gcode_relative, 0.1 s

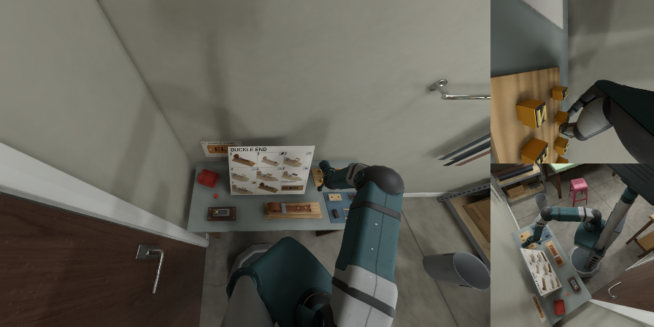R 653 317 37, 66 -21 -72, 30 95 1, 8, tips 16 31 125, 15 64 126, 6 43 70. Base. Head 55 60. Camera -22 228 904, 29 41 -87, 82 -57 0

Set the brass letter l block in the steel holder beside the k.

G91 G1 X0.0 Y0.0 Z0.0 A0.4 B1.0 C-0.5 S0.0
